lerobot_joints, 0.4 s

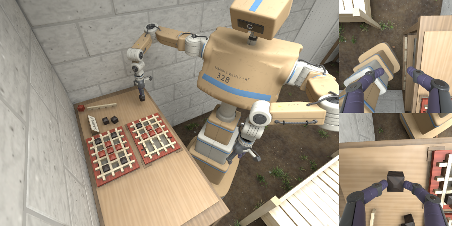R joints 86 100 -102 111 -74 -5 46, 193 -557 918, 0 0 -100, 58 82 0, 28, tips 0 -23 145, 0 22 146. L joints 105 14 -112 102 -69 10 -31, 368 143 977, 0 0 -100, 88 -47 0, 45, tips 0 31 146, 0 -31 146. Torso joints 573. Base. Camera 879 82 1718, -59 -35 -73, -53 85 1
{"right_j1.pos": 86.2, "right_j2.pos": 99.6, "right_j3.pos": -102.3, "right_j4.pos": 110.7, "right_j5.pos": -74.2, "right_j6.pos": -5.3, "right_j7.pos": 45.6, "right_grip.pos": 22, "right_thumb_x.pos": 0.0, "right_thumb_y.pos": -23.0, "right_thumb_z.pos": 145.4, "right_index_x.pos": 0.0, "right_index_y.pos": 21.9, "right_index_z.pos": 145.9, "left_j1.pos": 104.9, "left_j2.pos": 14.3, "left_j3.pos": -112.0, "left_j4.pos": 102.4, "left_j5.pos": -69.3, "left_j6.pos": 9.8, "left_j7.pos": -31.2, "left_grip.pos": 36, "left_thumb_x.pos": 0.0, "left_thumb_y.pos": 31.4, "left_thumb_z.pos": 145.7, "left_index_x.pos": 0.0, "left_index_y.pos": -30.7, "left_index_z.pos": 146.4, "t1.pos": 572.6, "forward.pos": 0.0, "left.pos": 0.0, "turn_left.pos": 0.0}

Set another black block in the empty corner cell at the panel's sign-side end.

{"right_j1.pos": 85.0, "right_j2.pos": 85.1, "right_j3.pos": -100.7, "right_j4.pos": 118.5, "right_j5.pos": -76.0, "right_j6.pos": -7.7, "right_j7.pos": 64.9, "right_grip.pos": 11, "right_thumb_x.pos": 0.0, "right_thumb_y.pos": -3.5, "right_thumb_z.pos": 137.7, "right_index_x.pos": 0.0, "right_index_y.pos": -6.1, "right_index_z.pos": 133.9, "left_j1.pos": 104.9, "left_j2.pos": 14.3, "left_j3.pos": -112.0, "left_j4.pos": 102.5, "left_j5.pos": -69.2, "left_j6.pos": 9.7, "left_j7.pos": -31.1, "left_grip.pos": 36, "left_thumb_x.pos": 0.0, "left_thumb_y.pos": 31.5, "left_thumb_z.pos": 145.8, "left_index_x.pos": 0.0, "left_index_y.pos": -30.9, "left_index_z.pos": 146.1, "t1.pos": 572.7, "forward.pos": 0.0, "left.pos": 0.0, "turn_left.pos": 0.0}
